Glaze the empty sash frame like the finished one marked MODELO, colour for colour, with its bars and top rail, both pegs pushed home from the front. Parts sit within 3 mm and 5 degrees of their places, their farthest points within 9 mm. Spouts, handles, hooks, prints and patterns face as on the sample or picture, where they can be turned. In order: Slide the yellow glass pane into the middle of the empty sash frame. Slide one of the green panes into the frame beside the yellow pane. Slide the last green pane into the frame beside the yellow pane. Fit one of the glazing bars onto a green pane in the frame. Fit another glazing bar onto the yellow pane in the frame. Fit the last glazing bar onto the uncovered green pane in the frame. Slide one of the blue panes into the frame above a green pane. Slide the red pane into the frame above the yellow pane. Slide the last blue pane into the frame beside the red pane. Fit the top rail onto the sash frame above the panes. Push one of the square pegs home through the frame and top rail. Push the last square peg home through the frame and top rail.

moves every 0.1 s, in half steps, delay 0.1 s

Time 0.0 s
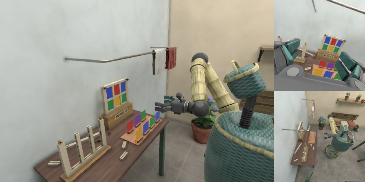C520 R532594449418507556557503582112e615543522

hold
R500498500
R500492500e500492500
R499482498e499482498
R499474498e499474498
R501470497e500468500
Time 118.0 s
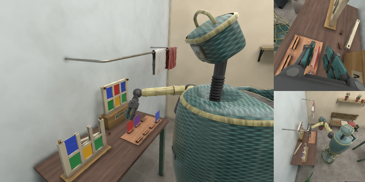C520 R477663527465579449417500556035e617614556

R501542497
R501538497500502500500
R499528498
R500514500
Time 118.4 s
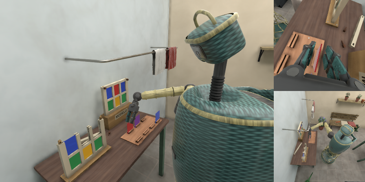C520 R476672527466579449418501557035e616614556

hold
hold
R501498497500500500465
hold
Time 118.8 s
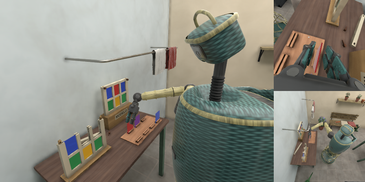C520 R476673527466579449418501557034e616614556

hold
hold
hold
hold
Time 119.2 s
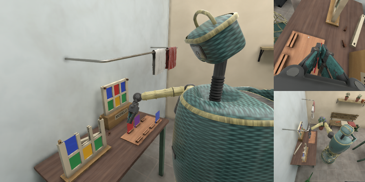C520 R476673527465579449417500556003e616614556

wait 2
R501486497
R501472497
R494448492
R488428482
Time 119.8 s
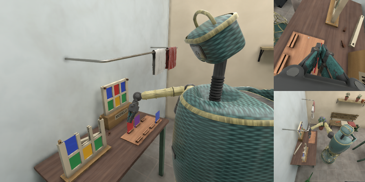C520 R476670527465579449418500557003e617615556

R476416465498500501500
R465414453496500501500e464490515
R459414448494500502500e456482518
R457418445494500502500e449486518
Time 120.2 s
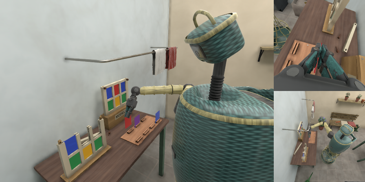C520 R472653521465578448418501557003e612613558

R456422440494500502500
R452428438495500503500
R450434435494500502500
R447436434
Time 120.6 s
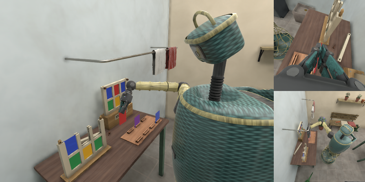C520 R462636508465576445418503557003e600610562

R447440434496500501500
R447442434493500500500
R447442434
R446442433497502499500
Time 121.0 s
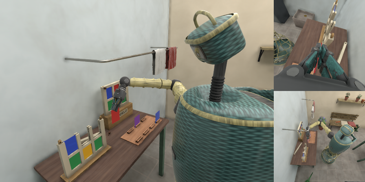C520 R449620491465573442417506556003e578603566

R444444429496502498500
R443446428
R442452426500498500500
R440456427
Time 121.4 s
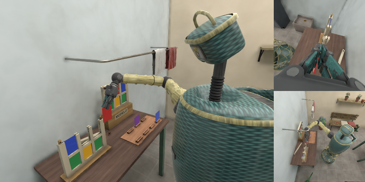C520 R439610478466573440418508557003e562596566

R436462428504500502500
R432470430507500503500
R430486430507500503500
R427502429509500503500e402468470
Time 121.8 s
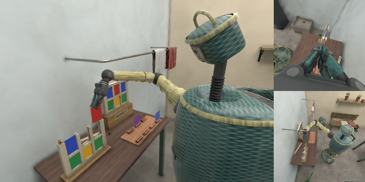C520 R425602462466574442417506556003e540586563

R432514437509500503500e410472468
R441522446508502502500e422478468
R459518462506502501500
R478512479506500501500
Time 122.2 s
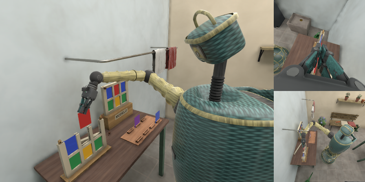C520 R410604448466578447417502556003e520579555

R492506491
hold
hold
hold
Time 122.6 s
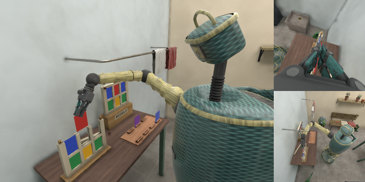C520 R406606445466579449417500556003e516578553

hold
hold
R501498502
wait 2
R502500499
